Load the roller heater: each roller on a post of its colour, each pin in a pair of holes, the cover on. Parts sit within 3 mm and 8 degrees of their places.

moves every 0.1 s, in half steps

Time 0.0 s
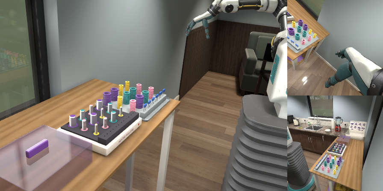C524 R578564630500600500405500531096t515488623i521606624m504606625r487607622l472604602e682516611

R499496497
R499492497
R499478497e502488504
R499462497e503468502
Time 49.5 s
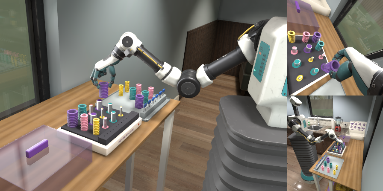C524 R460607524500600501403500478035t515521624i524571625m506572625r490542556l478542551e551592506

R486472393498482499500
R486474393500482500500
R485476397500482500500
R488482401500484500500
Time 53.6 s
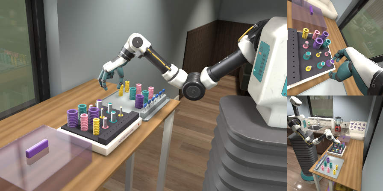C524 R471608526499600500406499466042t515519624i524575625m506577625r490540566l479539559e558596511

R545516600500506500500t500502500i500498500
R545516600500508500500t499500500i500499500
R547516599500508500500m500498500
R546516598500508500500i500501500
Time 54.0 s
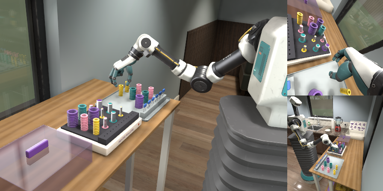C524 R480613548499600500404499471041t515519624i524574625m506575625r490540566l479539559e571594530

R546516601500508500500
R546516598500506500500
R546516598500506500500t501500500
R545516600500508500500
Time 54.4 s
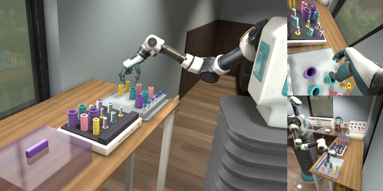C524 R489617569500600500403500476041t515519624i524575625m506575625r490540566l479539559e582588545

R545516600500508500500
R546516598502506501500
R542518589503506499500
R536520576501506498500
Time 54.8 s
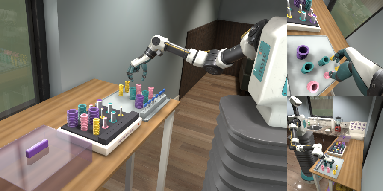C524 R498621590500600500402500481041t515519624i524575625m506575625r490540566l479539559e588580552

R525520551500504500500
R513520524
R504516505
hold
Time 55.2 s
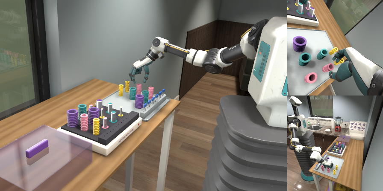C524 R500626595500600500402500482041t515519624i524575625m506575625r490540566l479539559e587579553

hold
hold
R502504497
R502514497
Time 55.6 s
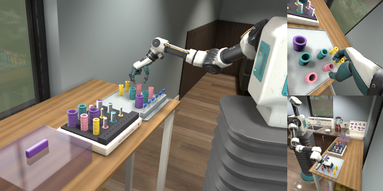C524 R500627595500600500402500482041t515519624i524575625m506575625r490540566l479539559e587579553

R499526497
R499530497t500505500i500495500m500495500
R500524496
R502514497i500495500m500495500
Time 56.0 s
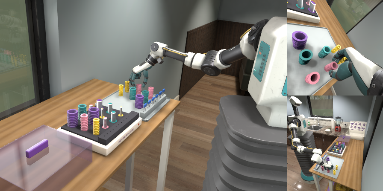C524 R500633595500600500402500482032t515523624i524571625m506570625r490540566l479539559e585581551

R502504497t500504500i500495500m500495500
Rt500504500i500495500m500496500
Ri500495500m500495500
Rt500504500i500495500m500495500
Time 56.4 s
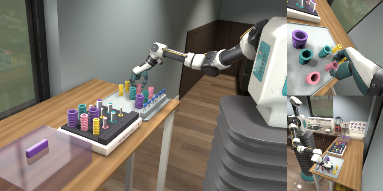C524 R500633595500600500402500482024t515526624i524566626m506565625r490540566l479539559e585581551

Rt500499500i500499500m500495500
Rt500503499i499498499m500500499
Rt500508498i499497499m500499499r500501499l500501499
Rt501512497i499495498m500498498r500500497l501500497
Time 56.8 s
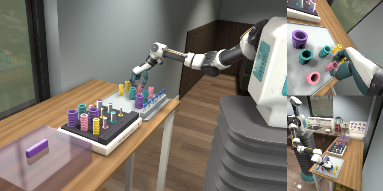C524 R500633595500600500402500482023t515526624i524565625m506564625r490540565l479539559e585581551

R502494497m500496499l501500497
R502480497i499494499r500500497l501501497
R502458497r500500497l501501497
R501428494
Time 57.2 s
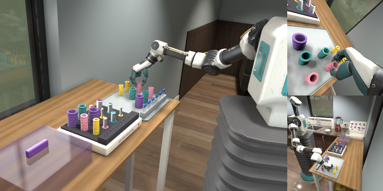C524 R500628595500600500402500482022t516527624i524565626m506564625r490540561l479540555e586580552

R499406483500498500500t500510498i499494498m500495498r500500497l500500498
R490412452500494500500l500500498
R480434422500490500500r500501497
R475462403500486500500t501511497l500501498
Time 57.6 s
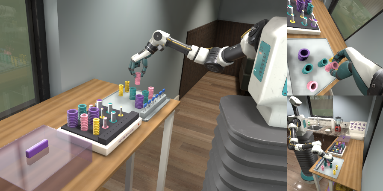C524 R498614587500600500402500478022t515527624i524564625m506563625r490540558l479540553e589578554

R471480393500484500500
R469490390498484499500
R467490389498484499500r500501499l500501499
R469490390500486500500
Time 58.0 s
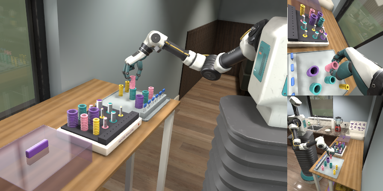C524 R490611561500600500406500466022t515527624i524565625m506563625r490541557l478541551e585585548

R470490391500486500500
R472490389500484500500r499502499
R470490391500484500500
R469490390500484500500
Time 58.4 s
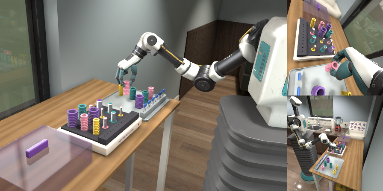C524 R484610538500600500410500456021t515527624i524565625m506563625r490543556l478542551e575594534

R470488391500484500500
R470488391500484500500
R470490391500486500500
R470490391500486500500
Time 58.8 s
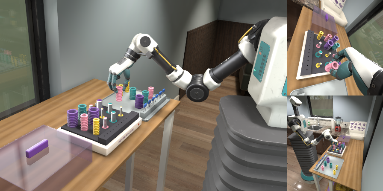C524 R477608516500600500416500446021t515527624i524565625m506563625r490543556l478542551e563599514

R470490391500484500500
R470490388500484500500
R470490391500484500500
R476490401500486500500
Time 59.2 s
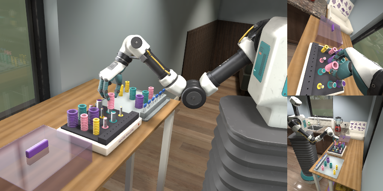C524 R470607493500600500422500437021t515527624i524565625m506563625r490543556l478542551e554598493

R479492415499488502500
R487502445
R493512473500496500500
R501510491500498500500
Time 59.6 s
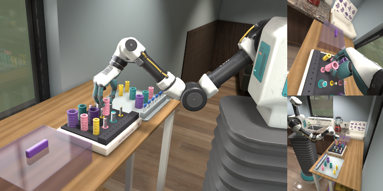C524 R468608483500600500426500433021t515527624i524565625m506563625r490543556l478542551e551596483

hold
hold
hold
R500506496
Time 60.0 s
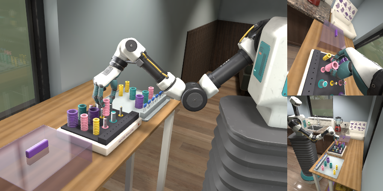C524 R468608484500600500425500433021t515527624i524565625m506563625r490543556l478542551e551596482

R499516495
R500524496
R501526498
R501536498
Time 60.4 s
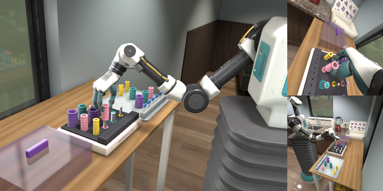C524 R467614483500600500425500433021t515527624i524565625m506563625r490543556l478542551e553597482

R501544498
R502540497
R501526498t500508499i500495499m500497499
R502512497t500503500i500498500m500499500
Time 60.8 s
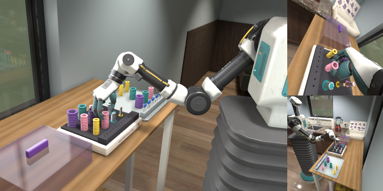C524 R467622483500600500425500433022t515527624i524564625m506564625r490543556l478542551e555599482

R501502498t500499500i500501500m500501500
Rt500497500i499504500m500503500
Rt500496500i500506500m500505500
Rt500494500i500507500m500508500r500498504l500499504
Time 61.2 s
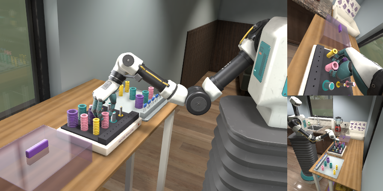C524 R467623483500600500425500433030t515523624i524569626m506568625r490543556l478542551e555600482

Rt500497500l500499503
Rr500498507l501498505
Rr500500504l500500503
Rr500500504l500500503
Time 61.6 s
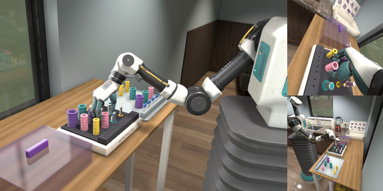C524 R467623483500600500425500433037t515521624i524573626m506573625r490541563l478540556e555600482

Rl500500502
R504486498r500500502
R504470498r500500502l501500501
R503442499l501500501
R506414506t500499500i500501500m500501500r500499501
